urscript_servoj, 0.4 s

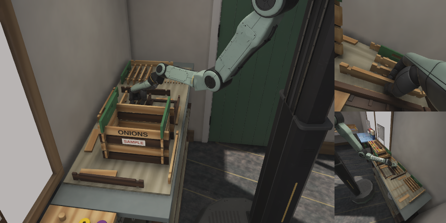R joints 46 21 60 33 -51 -38, 590 -362 47, 13 13 -98, 94 -32 8, 0, tips 19 42 148, 22 71 149, 8 52 78, -13 45 71. Torso joints 838. Base. Camera 406 943 948, 1 -81 -58, -100 -1 -1
servoj([0.8025, 0.3747, 1.0459, 0.5766, -0.8818, -0.6713])
rq_move(255)
set_thumb([0.019, 0.042, 0.148])
set_index([0.022, 0.071, 0.149])
set_middle([0.008, 0.052, 0.078])
set_ring([-0.013, 0.045, 0.071])
set_torso([0.838])
set_base([0.000, 0.000, 0.0000])

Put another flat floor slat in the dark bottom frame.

servoj([0.8027, 0.3736, 1.0503, 0.5753, -0.8840, -0.6690])
rq_move(245)
set_thumb([0.019, 0.039, 0.149])
set_index([0.021, 0.074, 0.149])
set_middle([0.008, 0.051, 0.081])
set_ring([-0.013, 0.046, 0.075])
set_base([0.000, 0.000, -0.0002])
